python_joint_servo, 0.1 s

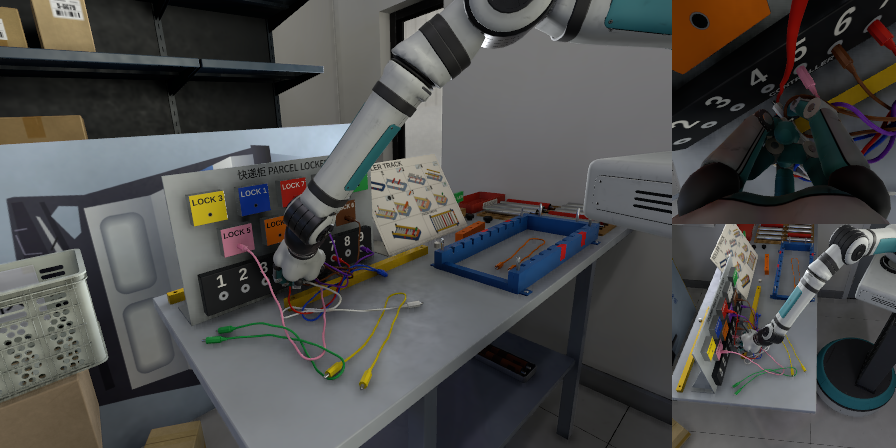R joints -60 68 73 -76 36 -82, 547 567 61, 70 7 -72, -63 -42 -65, 24, tips 0 16 122, 11 -3 146, -15 -20 76, 12 -15 98, -11 3 145. Torso joints 766. Base. Camera -194 640 386, 94 -23 -27, -25 -97 -7
arm.servo_j([-1.052, 1.184, 1.268, -1.332, 0.623, -1.436])
arm.gripper.move(0.024)
arm.move_thumb(0.000, 0.016, 0.122)
arm.move_index(0.011, -0.003, 0.146)
arm.move_middle(-0.015, -0.020, 0.076)
arm.move_ring(0.012, -0.015, 0.098)
arm.move_little(-0.011, 0.003, 0.145)
torso.move(0.766)
base.move(0.000, 0.000, 0.000)

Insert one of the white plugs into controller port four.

arm.servo_j([-1.062, 1.215, 1.261, -1.483, 0.670, -1.239])
arm.gripper.move(0.031)
arm.move_thumb(0.000, 0.028, 0.102)
arm.move_index(-0.001, 0.000, 0.139)
arm.move_middle(-0.013, -0.017, 0.092)
arm.move_ring(0.013, -0.017, 0.093)
arm.move_little(0.003, 0.002, 0.137)
